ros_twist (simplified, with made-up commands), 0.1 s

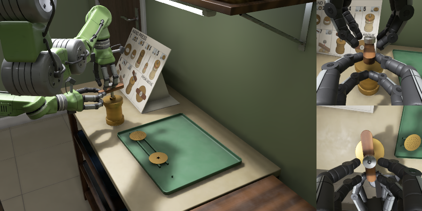R 472 46 176, 1 0 -100, -27 -96 0, 30, tips 18 -23 146, 18 23 146, -18 23 147, -18 -23 146. L 438 50 131, 96 -19 -20, -20 -98 0, 16, tips 18 16 146, 18 -16 146, -18 -6 142, -18 5 142. Base. Camera -255 -856 683, 66 58 -47, 65 -76 -3

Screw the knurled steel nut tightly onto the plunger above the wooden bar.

right_twist: {linear: {x: -0.004, y: -0.002, z: 0.002}, angular: {x: 0.00, y: 0.00, z: 0.14}}
right_gripper: {position: 0.030}
right_thumb: {thumb_x: 0.000, thumb_y: 0.000, thumb_z: 0.000}
right_index: {index_x: 0.000, index_y: 0.000, index_z: 0.000}
right_middle: {middle_x: 0.000, middle_y: 0.000, middle_z: 0.000}
right_ring: {ring_x: 0.000, ring_y: 0.000, ring_z: 0.000}
left_twist: {linear: {x: 0.000, y: 0.000, z: 0.000}, angular: {x: 0.00, y: 0.00, z: 0.00}}
left_gripper: {position: 0.001}
left_thumb: {thumb_x: 0.000, thumb_y: 0.000, thumb_z: 0.000}
left_index: {index_x: 0.000, index_y: 0.000, index_z: 0.000}
left_middle: {middle_x: 0.000, middle_y: 0.000, middle_z: 0.000}
left_ring: {ring_x: 0.000, ring_y: 0.000, ring_z: 0.000}
cmd_vel: {linear: {x: 0.000, y: 0.000}, angular: {z: 0.00}}
